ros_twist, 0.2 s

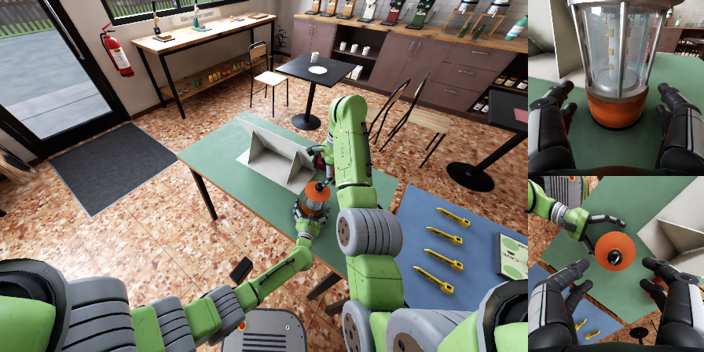R 571 -203 250, 0 0 -100, 97 23 0, 74, tips 18 -45 147, 18 45 147, -18 45 146, -18 -45 147. L 551 -195 36, 93 -30 -21, -31 -95 0, 121, tips 19 68 147, 18 -68 147, -18 -69 147, -18 72 147. Base. Camera 112 1 772, 64 3 -76, 4 -100 0

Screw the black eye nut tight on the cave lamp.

right_twist: {linear: {x: 0.000, y: 0.000, z: 0.000}, angular: {x: 0.00, y: 0.00, z: 0.00}}
right_gripper: {position: 0.075}
right_thumb: {thumb_x: 0.000, thumb_y: 0.000, thumb_z: 0.000}
right_index: {index_x: 0.000, index_y: 0.000, index_z: 0.000}
right_middle: {middle_x: 0.000, middle_y: 0.000, middle_z: 0.000}
right_ring: {ring_x: 0.000, ring_y: 0.000, ring_z: 0.000}
left_twist: {linear: {x: -0.122, y: 0.040, z: 0.027}, angular: {x: 0.00, y: 0.00, z: 0.00}}
left_gripper: {position: 0.125}
left_thumb: {thumb_x: 0.000, thumb_y: 0.000, thumb_z: 0.000}
left_index: {index_x: 0.000, index_y: 0.000, index_z: 0.000}
left_middle: {middle_x: 0.000, middle_y: 0.000, middle_z: 0.000}
left_ring: {ring_x: 0.000, ring_y: 0.000, ring_z: 0.000}
cmd_vel: {linear: {x: 0.000, y: 0.000}, angular: {z: 0.00}}
